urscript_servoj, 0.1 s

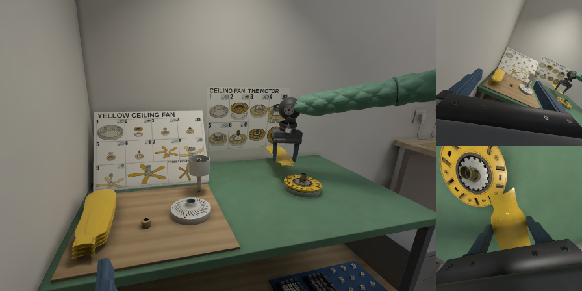R joints 67 72 -83 95 82 -76 72, 722 -579 86, 0 -1 -100, 75 66 0, 72. L joints -23 -3 21 144 -109 48 -40, 508 284 213, 91 -41 8, -42 -89 20, 110. Torso joints 756. Base. Camera 277 292 416, 66 -69 -29, -72 -69 3
servoj([1.1777, 1.2529, -1.4435, 1.6555, 1.4236, -1.3333, 1.2563]) # right
rq_move(89) # right
servoj([-0.4009, -0.0585, 0.3685, 2.5075, -1.9042, 0.8298, -0.7026]) # left
rq_move(0) # left
set_torso([0.756])
set_base([0.000, 0.000, 0.0000])

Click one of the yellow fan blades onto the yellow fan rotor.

servoj([1.1731, 1.2532, -1.4438, 1.6485, 1.4241, -1.3293, 1.2499]) # right
rq_move(123) # right
set_base([0.000, 0.000, -0.0001])
